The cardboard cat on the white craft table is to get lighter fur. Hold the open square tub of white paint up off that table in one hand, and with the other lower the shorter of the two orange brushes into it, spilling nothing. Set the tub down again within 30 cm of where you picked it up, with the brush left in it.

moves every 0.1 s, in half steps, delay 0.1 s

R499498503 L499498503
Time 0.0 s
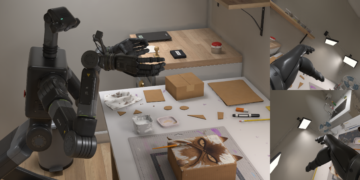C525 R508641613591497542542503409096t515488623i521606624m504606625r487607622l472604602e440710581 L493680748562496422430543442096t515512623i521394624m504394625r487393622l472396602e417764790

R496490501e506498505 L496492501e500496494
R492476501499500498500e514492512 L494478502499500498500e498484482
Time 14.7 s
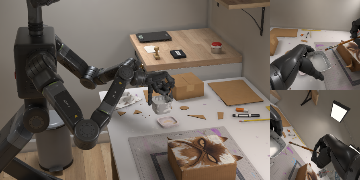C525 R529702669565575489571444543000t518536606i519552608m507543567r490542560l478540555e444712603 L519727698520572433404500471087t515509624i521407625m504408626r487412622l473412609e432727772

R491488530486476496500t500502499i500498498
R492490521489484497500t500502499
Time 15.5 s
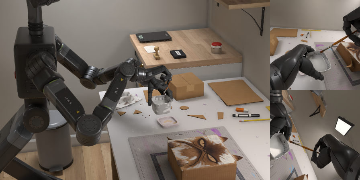C525 R528699677570571493559448562000t518536606i519552608m507543567r490542560l478540555e446707601 L519727698520572433404500471085t514508624i521408626m504408626r487412622l473412609e432727772

R494524508499498503500 Lt502492502
R493540513499496504500
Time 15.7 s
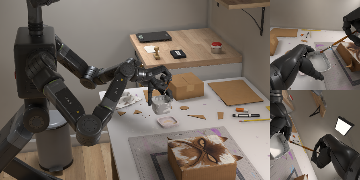C525 R528700677570571494559448563000t518536606i519552608m507543567r490542560l478540555e446708601 L519727698520572433404500471085t514508624i521408626m504408626r487412622l473412609e432727772

R492550515
R490556516499496503500
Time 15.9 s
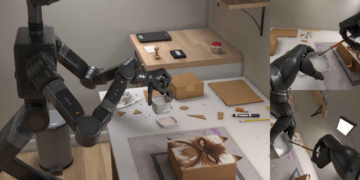C525 R527704678569573494559450563000t518536606i519552608m507543567r490542560l478540555e445709601 L519727698520572433404500471085t515508624i521408626m504408626r487412622l473412609e432727772

R490552516499496504500
R493540513
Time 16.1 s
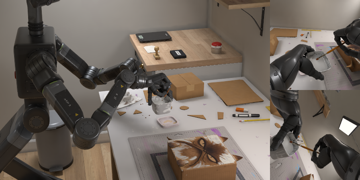C525 R527709679568573495558450564000t518536606i519552608m507543567r490542560l478540555e443712602 L519727698520572433404500471085t515508624i521408626m504408626r487412622l473412609e432727772

R495530512 Lt500489502i500507500m500504499
R493522513
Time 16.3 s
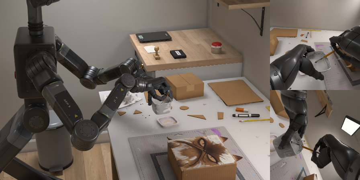C525 R526714680567574496558451565000t518536606i519552608m507543567r490542560l478540555e442714603 L519727698520572433404500471085t515508624i521408626m504408626r487412622l473412609e432727772

R495516510
R495510506
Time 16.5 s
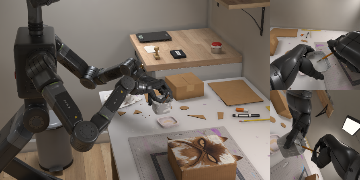C525 R526718682567574496558451565000t518536606i519552608m507543567r490542560l478540555e441715604 L519727698520572433404500471084t515507624i521408625m503409625r487412622l473412609e432727772

hold
hold
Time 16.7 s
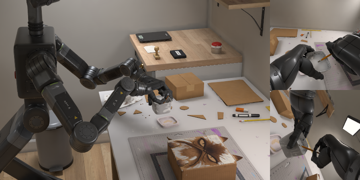C525 R525719682567574496558451565000t518536606i519552608m507543567r490542560l478540555e440716604 L519727698520572433404500471083t515506624i521408625m503409625r487412622l473412609e432727772

hold
Rt500501499i500499499
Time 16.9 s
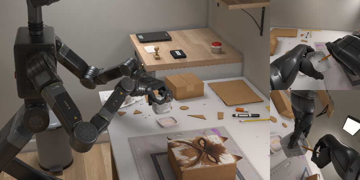C525 R525719682567574496558451565000t518536606i519552608m507543567r490542560l478540555e440716604 L519727698520572433404500471083t515506624i521408625m503409625r487412622l473412609e432727772

Rt501500500i500499500
Rt500499500i500501500
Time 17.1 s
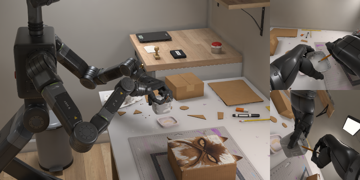C525 R525719682567574496558451565000t518536606i519552608m507543567r490542560l478540555e440716604 L519727698520572433404500471083t515506624i521408625m503409625r487412622l473412609e432727772

Rt500498500i500502500 Lt501490502i500508500m501505500l500501500
Rt500497500i500503500
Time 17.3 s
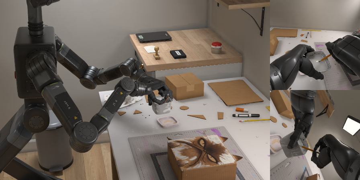C525 R525719682567574496558451565000t518536606i519552608m507543567r490542560l478540555e440716604 L519727698520572433404500471083t515506624i521408625m503409625r487412622l473412609e432727772

Rt500494501i499509500m500500502r500500502l500500502
Rt499490501i498513500
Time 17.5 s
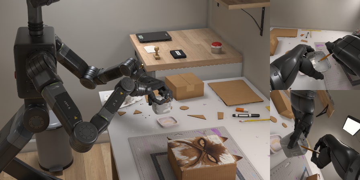C525 R525719682567574496558451565000t518535606i519554608m507543567r490542560l478540555e440716604 L519727698520572433404500471083t515506624i521408625m504409625r487412622l473413609e432727772

Ri498511500m500500505r500500502
Rt499497500i499506500m500500505r500500502l500500502
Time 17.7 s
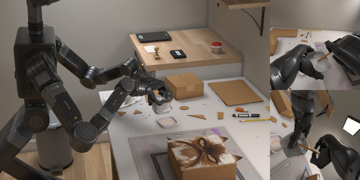C525 R525719682567574496558451565005t518531607i519559608m507543568r490542561l478540556e440716604 L519727698520572433404500471083t515506624i521408625m504409625r487412622l473413609e432727772

Rr500500502
R494492502r500500502
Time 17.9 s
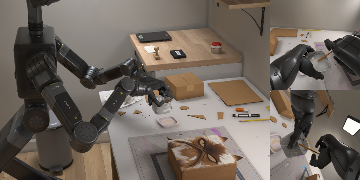C525 R525719682567574496558451565014t517525607i517567608m507543572r490542562l478540557e440716604 L519727698520572433404500471083t515506624i521408625m504409625r487412622l473413609e432727772

R488486502r500500502l501500501
R479474500
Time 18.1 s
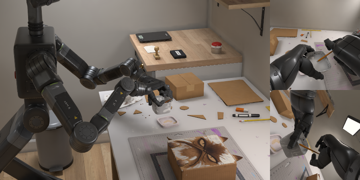C525 R525719682567574496558451565014t517526607i517567608m507543574r490542564l478540558e440716604 L519727698520572433404500471083t515506624i521408625m504409625r487412622l473413609e432727772

R469464495r500499501
R473462475m500500501r500499501l500499501 L492500501
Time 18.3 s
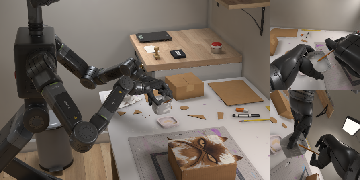C525 R523717682567574496558451565014t517526607i517567608m507543574r490541565l479540559e440716603 L519727698520572433404500471083t515506624i521408625m504409625r487412622l473413609e432727772

R486466448 L483504499
R496470428t500495500i500505500e470442432 L472512496e485512507
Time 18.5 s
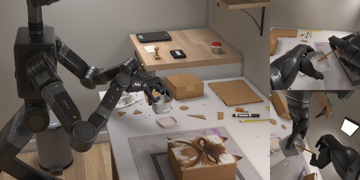C525 R521713680567574496558451565014t517526607i517567608m507543574r490541565l479540559e439713601 L519727698520572433404500471083t515506624i521408625m504409625r487412622l473413609e432727772

R501472422t499490501i499511499e463432428 L458522494e476520510
R503476424t497486507i498515508 L445532492
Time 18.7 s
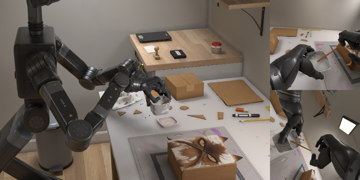C525 R520710673567574496558451565016t517525607i517569608m507543574r490540566l478539560e436708594 L517729697520572433404500471083t515506624i521408625m504409625r487412622l473413609e430728772

R502480434t498485513i498516516 L434536491
R501482449t499483515i499515515 L432538492
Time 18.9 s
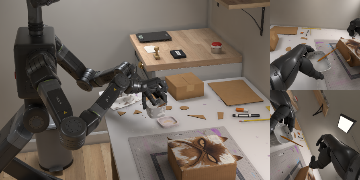C525 R521708666567574496558451565025t516519608i517576608m507543575r490540566l478539560e432701587 L513731696520572433404500471083t515506624i521408625m504409625r487412622l473413609e426731773

R498486467t500482509i500513508 L436542491501500502500
R499490484t502485503i501512501 L451544490
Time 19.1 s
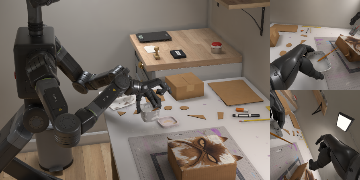C525 R521706658567574496558451565046t515506621i515591623m507543575r490540566l478539560e429695583 L504737695521572433404500471083t515506624i521408625m504409625r487412622l473413609e421735774

R500496494t501490500i500511499 L469546495
R500498500t500494499 L485544500e477510507
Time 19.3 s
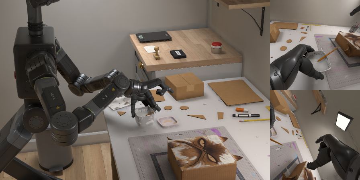C525 R521705656567574496558451565058t515497624i515597625m507543575r490540566l478539560e428693581 L500740694520572434404500471083t515506624i521408625m504409625r487412622l473413609e416738773

Rt499497499 L495536504
Ri500501500 L499524503
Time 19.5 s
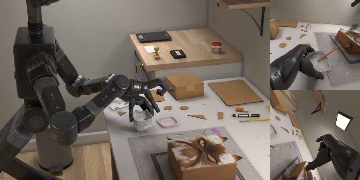C525 R521705656567574496558451565068t516490624i515604624m507543575r490540566l478539560e427693581 L497745694520572434404500471083t515506624i521408625m504409625r487412622l473413609e413739774

Rt500499500 L498514501
Rt500499500 L498508501
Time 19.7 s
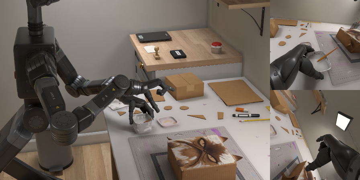C525 R521705656567574496558451565071t515489623i515606623m507543575r490540566l478539560e427693581 L497750694520572434404500471083t515506624i521408625m504409625r487412622l473413609e412739775

hold
hold
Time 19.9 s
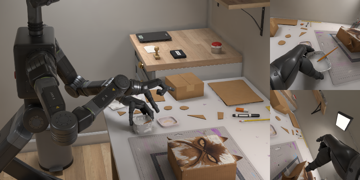C525 R521705656567574496558451565072t515488623i515606624m507543575r490540566l478539560e427693581 L497751694520572434404500471083t515506624i521408625m504409625r487412622l473413609e411740774

hold
hold
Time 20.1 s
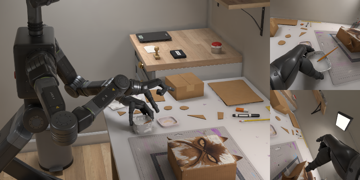C525 R521705656567574496558451565072t515488623i515606624m507543575r490540566l478539560e427693581 L497751694520572434404500471083t515506624i521408625m504409625r487412622l473413609e411740774

R501500502
hold
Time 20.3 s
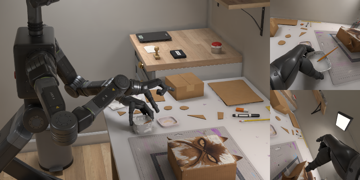C525 R521705656567574496558451565072t515488623i515606624m507543575r490540566l478539560e427693581 L497751694520572434404500471083t515506624i521408625m504409625r487412622l473413609e411740774

hold
hold
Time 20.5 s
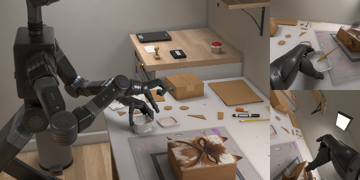C525 R521705656567574496558451565072t515488623i515606624m507543575r490540566l478539560e428693581 L497751694520572434404500471083t515506624i521408625m504409625r487412622l473413609e411740774

L501500502t500491502i500506501m500503500r500500501l500499500
Lt500497501i500499502m500496501r500492501l499492498
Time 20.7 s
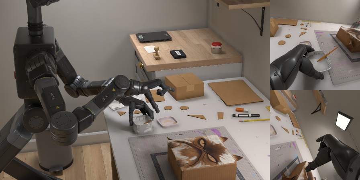C525 R521705656567574496558451565072t515488623i515606624m507543575r490540566l478539560e428693581 L497751694520572434404500471083t515506624i521408625m504409625r487412622l473413609e411740774

Lt500503499i500489500m500489500r500488500l500488496
Lt500505499i500488499m500487500r500484499l500486494
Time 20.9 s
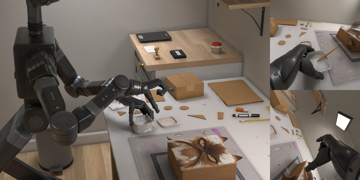C525 R521705656567574496558451565072t515488623i515606624m507543575r490540566l478539560e428693581 L497751694520572434404500471085t515507624i522406626m504407626r487409622l472410609e411740774

Lt500506499i499491498m500490500l500490495
Lt500504499m500495500
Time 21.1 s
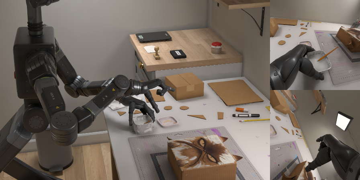C525 R521705656567574496558451565072t515488623i515606624m507543575r490540566l478539560e428693581 L497751694520572434404500471096t515510624i522397625m504398626r487399622l472401605e411740774

Li500499499
Lt500499500
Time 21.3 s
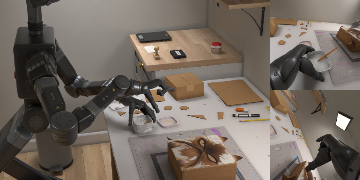C525 R521705656567574496558451565072t515488623i515606624m507543575r490540566l478539560e428693581 L497751694520572434404500471096t515513623i521394624m504394626r487394622l472396602e411740774

L497492505
L494484514
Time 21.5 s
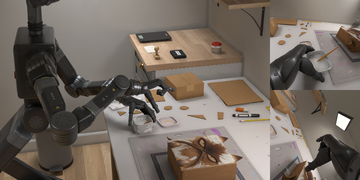C525 R521705656567574496558451565072t515488623i515606624m507543575r490540566l478539560e428693581 L497751694520572434404500471096t515513623i521394624m504394626r487394622l472396602e411740774

L491472526
L488460535i500500501
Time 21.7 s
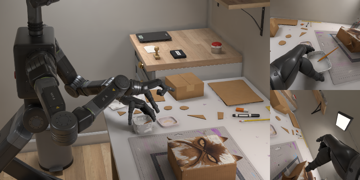C525 R521705656567574496558451565072t515488623i515606624m507543575r490540566l478539560e428693581 L497750695520572434404500471096t515512623i521394623m504394626r487394622l472396602e411740775

L487446544
L486432548e513482542
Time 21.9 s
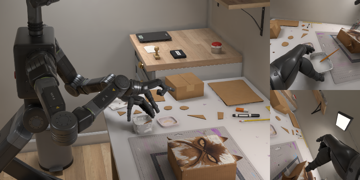C525 R521705656567574496558451565072t515488623i515606624m507543575r490540566l478539560e428693581 L495746698520572434404500471096t515512623i521394624m504394626r487394622l472396602e411739778

L486426548
L487428544
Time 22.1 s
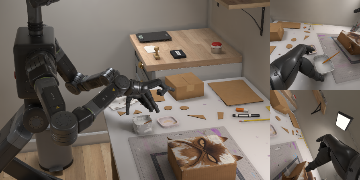C525 R521705656567574496558451565072t515488623i515606624m507543575r490540566l478539560e428693581 L494739703520572433404500471096t515512623i521394624m504394626r487394622l472396602e412738782

L488442535500502500500
L493458523
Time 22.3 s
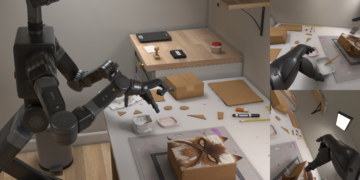C525 R521705656567574496558451565072t515488623i515606624m507543575r490540566l478539560e427693581 L493733707520572434404500471096t515512623i521394624m504394626r487394622l472396602e414736786

L496476514
L498488507
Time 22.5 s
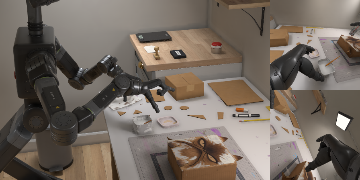C525 R521705656567574496558451565072t515488623i515606624m507543575r490540566l478539560e427693581 L492727711520572434404500471096t515512623i521394624m504394626r487394622l472396602e415734788

hold
hold
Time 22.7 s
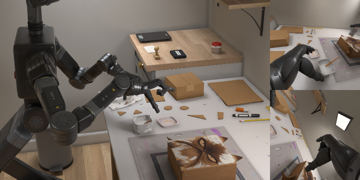C525 R521705656567574496558451565072t515488623i515606624m507543575r490540566l478539560e427693581 L492726711520572433404500471096t515512623i521394624m504394626r487394622l472396602e415734788

hold
hold
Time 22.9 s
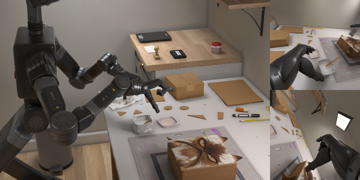C525 R521705656567574496558451565072t515488623i515606624m507543575r490540566l478539560e427693581 L492726711520572433404500471096t515512623i521394624m504394626r487394622l472396602e415734788

hold
L501500502
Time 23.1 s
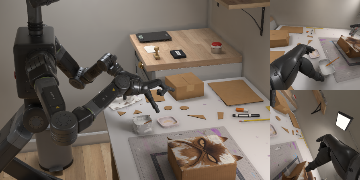C525 R521705656567574496558451565072t515488623i515606624m507543575r490540566l478539560e427693581 L492726711520572433404500471096t515512623i521394624m504394626r487394622l472396602e415734788

hold
hold
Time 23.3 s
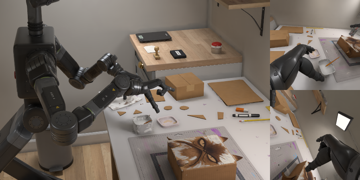C525 R521705656567574496558451565072t515488623i515606624m507543575r490540566l478539560e427693581 L492726711520572433404500471096t515512623i521394624m504394626r487394622l472396602e415734788

hold
hold
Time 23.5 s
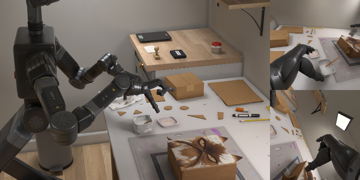C525 R521705656567574496558451565072t515488623i515606624m507543575r490540566l478539560e427693581 L492726711520572433404500471096t515512623i521394624m504394626r487394622l472396602e415734788

hold
hold
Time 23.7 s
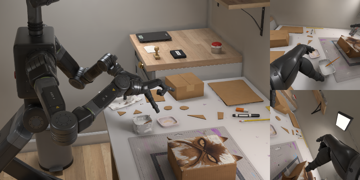C525 R521705656567574496558451565072t515488623i515606624m507543575r490540566l478539560e427693581 L492726711520572433404500471096t515512623i521394624m504394626r487394622l472396602e415734788

hold
hold
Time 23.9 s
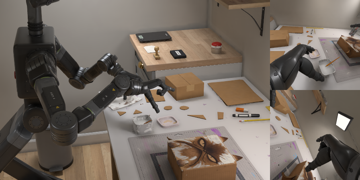C525 R521705656567574496558451565072t515488623i515606624m507543575r490540566l478539560e427693581 L492726711520572433404500471096t515512623i521394624m504394626r487394622l472396602e415734788

hold
hold
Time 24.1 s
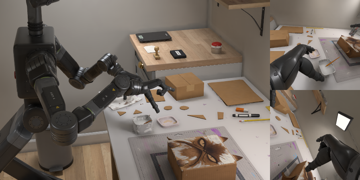C525 R521705656567574496558451565072t515488623i515606624m507543575r490540566l478539560e427693581 L492726711520572433404500471096t515512623i521394624m504394626r487394622l472396602e415734788

hold
hold
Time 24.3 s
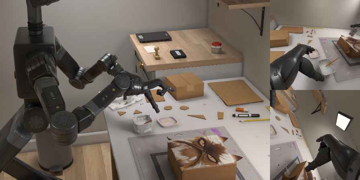C525 R521705656567574496558451565072t515488623i515606624m507543575r490540566l478539560e427693581 L492726711520572433404500471096t515512623i521394624m504394626r487394622l472396602e415734788

hold
hold
